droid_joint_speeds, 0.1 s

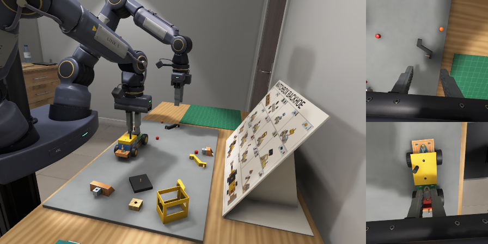R joints -10 46 35 102 -47 62 -21, 400 15 77, 0 0 -100, -100 0 0, 14. L joints -3 28 -4 90 -21 63 10, 498 251 131, 0 0 -100, 0 100 0, 51. Torso joints 462. Base. Camera 686 -623 369, -17 92 -35, 98 21 7

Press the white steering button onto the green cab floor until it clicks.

[0.00, 0.02, -0.02, 0.02, -0.03, -0.04, 0.01, 1.00, 0.00, 0.00, 0.00, 0.00, 0.00, 0.00, 0.00, 0.54, 0.001, 0.000, 0.000, 0.00]
